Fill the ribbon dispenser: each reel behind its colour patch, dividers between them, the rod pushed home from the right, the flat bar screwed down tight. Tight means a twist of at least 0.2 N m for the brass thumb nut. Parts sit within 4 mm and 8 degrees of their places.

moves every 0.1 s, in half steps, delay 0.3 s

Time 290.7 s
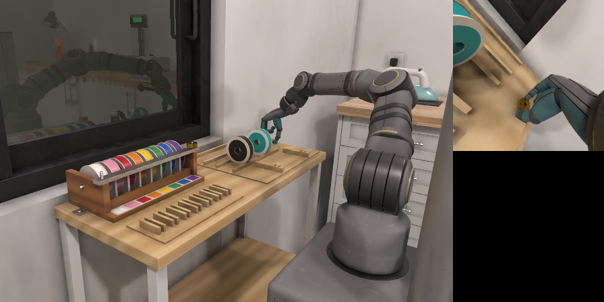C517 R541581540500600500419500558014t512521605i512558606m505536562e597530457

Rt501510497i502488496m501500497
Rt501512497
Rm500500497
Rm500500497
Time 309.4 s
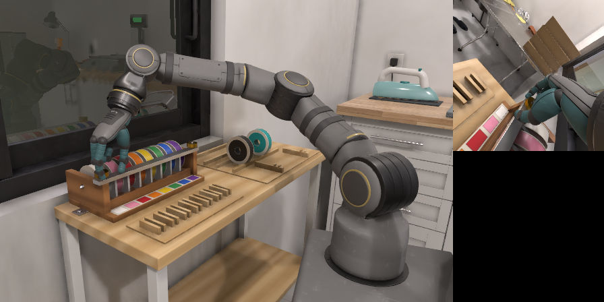C517 R450562412500600500449500414019t514518604i513563605m506536562e537531448

R461502497i500494500
R454500458i500492500
R459500446i500496500
Ri500500499
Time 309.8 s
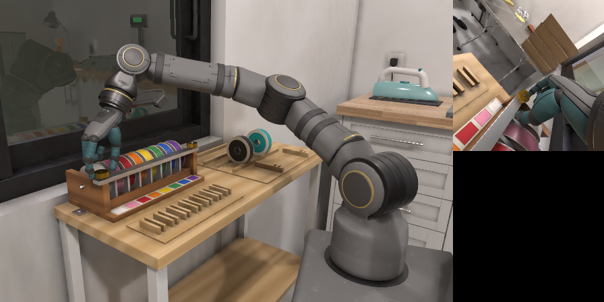C517 R445562415500600500449500414022t513517604i512566605m506536562e533532446

Ri500501500
R497498495i500502500
hold
R501498498
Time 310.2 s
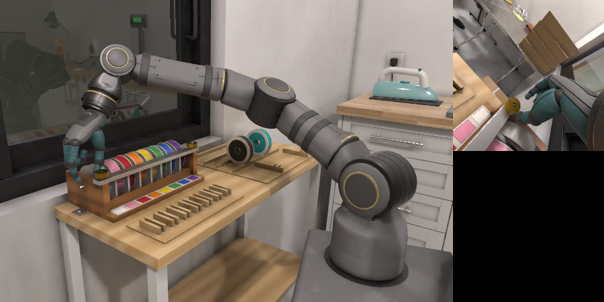C517 R440562409500600500449500414019t513517604i513561605m506536562e526533440

hold
hold
R514500501
R529500503t501500500
R538500497
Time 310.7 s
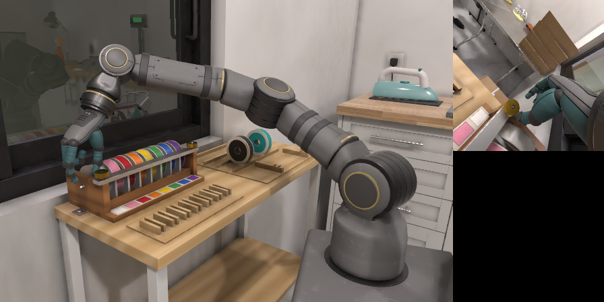C517 R439562408500600500449500414020t512516604i513562605m506536562e526533440

R538498487
R533498475t506500501
R531498471t508503501
R537498504t508507500e534498525
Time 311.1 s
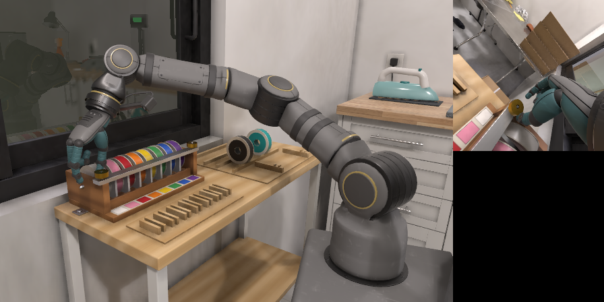C517 R442562409500600500449500414021t508516604i513562605m506536562e529532442

R545498543t506509499e545504536
R526498554t501505499
R500498538t498500500
R477500522t497499500
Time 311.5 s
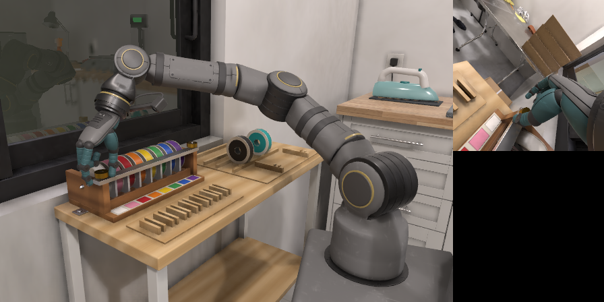C517 R448562406500600500449500414023t514514605i513562605m506536562e534530445

R468500518i500499500
R469502529
R471500530t499499500i499495500
R463500496i499493499
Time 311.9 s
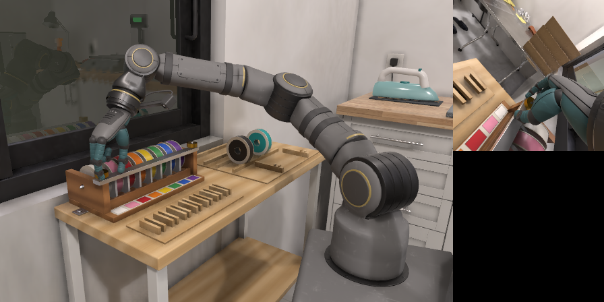C517 R450562412500600500449500414020t514518604i513564605m506536562e536532448

R455500457i500491499
R474500446i501495499
R500500462i500501500
R523500480
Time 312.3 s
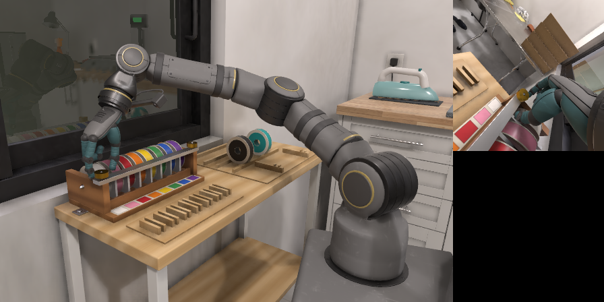C517 R445562415500600500449500414021t513517604i512564605m506536562e531533445

R532498482
R531498474t504502500
R531498471t506504500
R540498504t507507500
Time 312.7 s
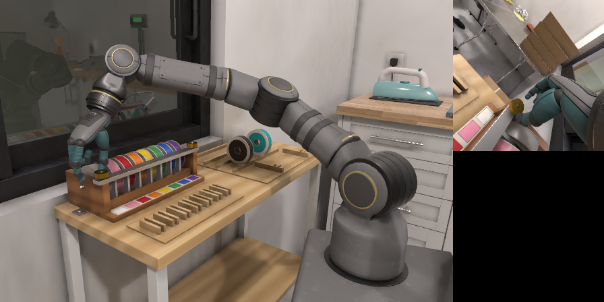C517 R442562409500600500449500414021t509515604i513561605m506536562e529533443

R546498542t506509500
R527500553t502507500
R500500538t499501500
R477500522t498499500
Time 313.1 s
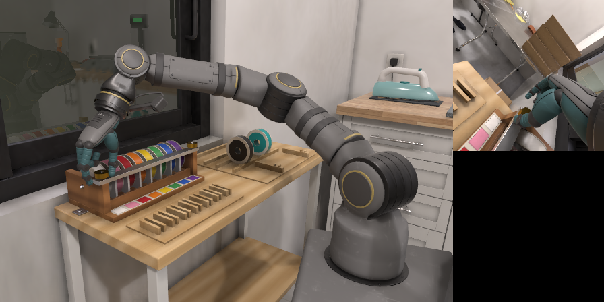C517 R448562406500600500449500414024t513513605i512562605m506536562e533531445

R467500519t498498500
R468500531
R471500530
R463500496i500494500
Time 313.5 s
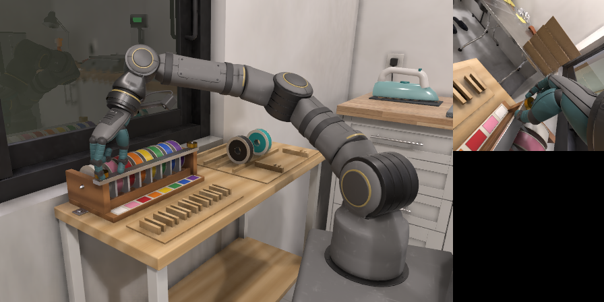C517 R450562412500600500449500414019t514518605i513563605m506536562e536532448

R455500457i501492500
R473500447i501495500
R502500463i500499500
R523498480i500502500
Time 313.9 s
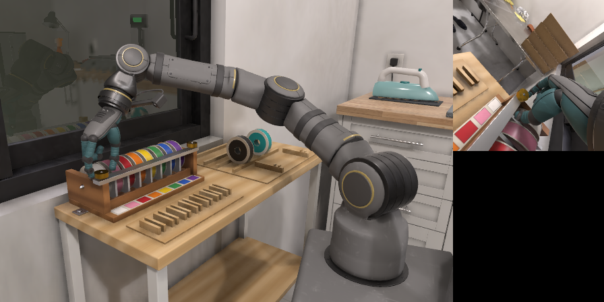C517 R445562415500600500449500414021t513517605i512565605m506536562e531533445

R532498482
R533498472t504501500
R531498471t506503500
R540498504t507507500
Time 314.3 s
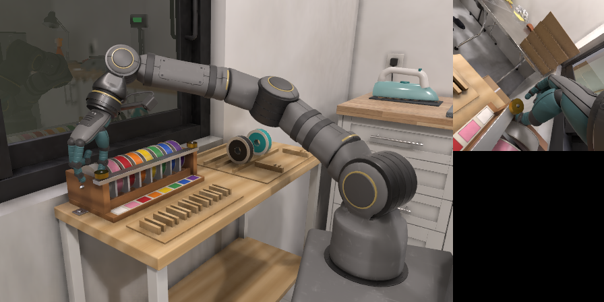C517 R442562409500600500449500414021t509515604i513561605m506536563e529533443

R545498543t506509500
R527500553t502506500
R500498538t499501500
R477500522t498499500
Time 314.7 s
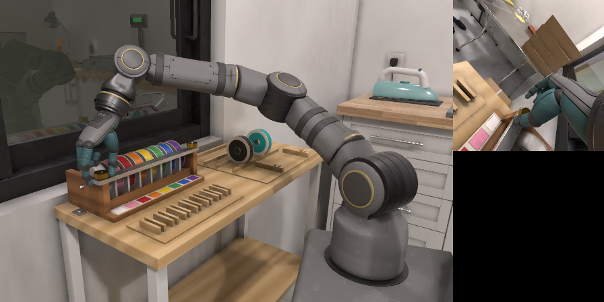C517 R448562406500600500449500414024t513513605i513562605m506536563e533531445

R468500518
R469500529t499499500i499498500
R471500530
R461500497i498493499
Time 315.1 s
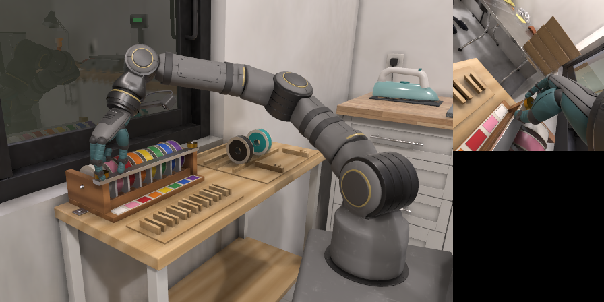C517 R450562412500600500449500414020t514518605i514563606m506536562e536531448

R454500458i499492499
R473500447
R502500463i501500500
R525500479
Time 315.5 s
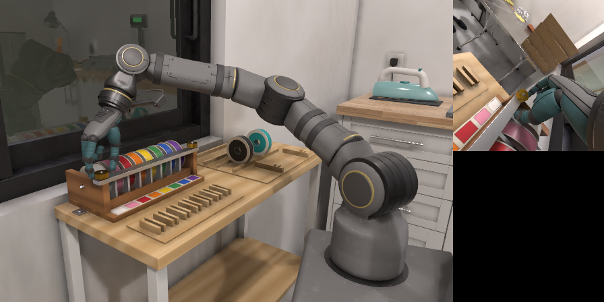C517 R445562415500600500449500414021t513517605i512564606m506536562e531533445

R532498482
R533498472i500501500
R531498471t506503500
R540498504t507507499
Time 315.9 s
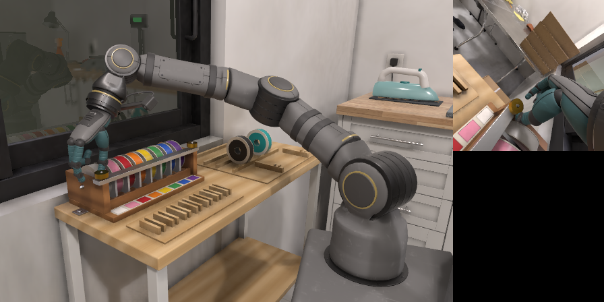C517 R442562409500600500449500414021t509516605i513561605m506536562e529533443

R546498542t506509499
R527500553t502506499
R500500538t499501500
R477500522t498499500
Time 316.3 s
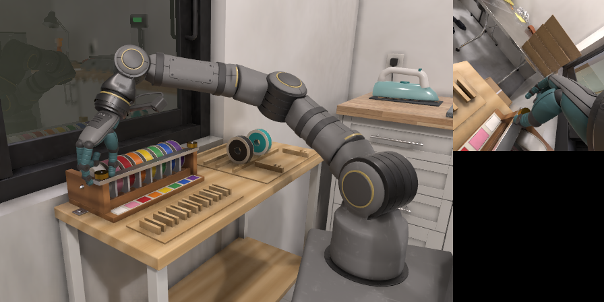C517 R448562406500600500449500414024t513513605i513562605m506536562e533531445

R467500519
R468500531
R471500530i499496500
R463500496t499499501i499493500
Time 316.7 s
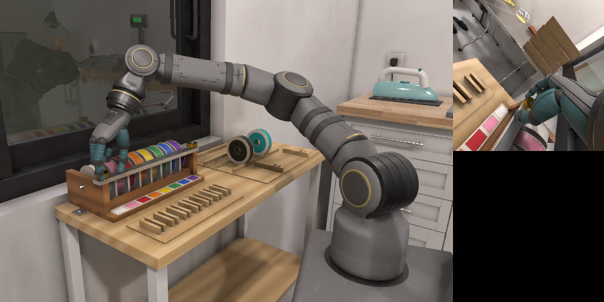C517 R450562412500600500449500414019t514518604i514563605m506536562e536531448

R455500457i500492500
R473500447
R502500463i500500499
R525498479i500502500
